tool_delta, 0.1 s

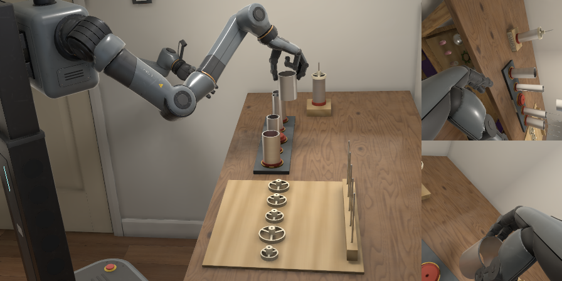R 198 562 1712, 0 100 -1, 100 0 6, 51, tips 17 9 124, 26 76 125, 6 78 125, -14 42 56. L -86 684 2090, 28 -3 -96, -71 -68 -18, 96, tips 17 13 122, 29 -106 123, 6 -107 125, -18 -107 121. Base. Camera 821, -3 41 91, 100 8 0

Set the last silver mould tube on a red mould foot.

R536480507500500491485t501514499i499493499m500492498r500500500 L500500500
